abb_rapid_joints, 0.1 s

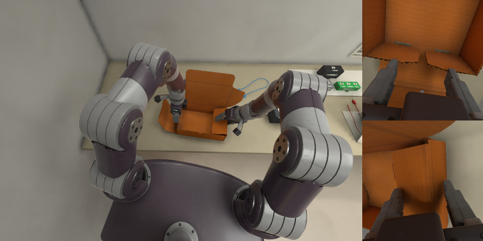R joints 2 32 51 79 73 28 -77, 460 -107 66, 16 44 -88, 14 -90 -42, 62. L joints -9 26 50 77 0 26 -78, 438 128 84, -1 0 -100, -100 -6 1, 74. Torso joints 747. Base. Camera 5 13 825, 47 10 -88, 22 -98 0
T_ROB_R: MoveAbsJ [2.3,32.1,50.8,79.1,73.1,27.5,-76.9], vmax, fine, tool0;
T_ROB_R: g_MoveTo 62.4;
T_ROB_L: MoveAbsJ [-9.0,26.3,50.4,77.2,0.4,26.3,-77.6], vmax, fine, tool0;
T_ROB_L: g_MoveTo 73.5;
Set_torso [747.3];
Set_base [0.0,0.0,0.0];

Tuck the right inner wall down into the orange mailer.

T_ROB_R: MoveAbsJ [-4.6,25.9,58.5,77.4,81.9,12.9,-79.5], vmax, fine, tool0;
T_ROB_R: g_MoveTo 62.2;
T_ROB_L: MoveAbsJ [-9.1,26.9,50.7,77.0,0.0,25.9,-77.2], vmax, fine, tool0;
T_ROB_L: g_MoveTo 74.1;
